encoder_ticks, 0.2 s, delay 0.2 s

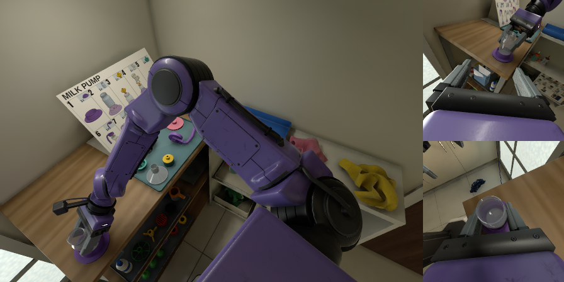R joints 117 0 31 96 -133 22 -131, 468 89 804, 2 70 -72, 100 -3 0, 52. L joints 74 104 58 134 46 -19 17, 380 241 830, 67 -67 -32, -70 -71 0, 94. Torso joints 690. Base. Camera 104 -56 1403, 45 -47 -76, -72 -69 0
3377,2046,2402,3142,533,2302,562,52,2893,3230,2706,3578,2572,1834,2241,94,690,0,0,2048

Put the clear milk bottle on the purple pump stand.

3371,2046,2403,3139,534,2299,560,40,2894,3230,2706,3578,2573,1833,2241,94,690,0,0,2048
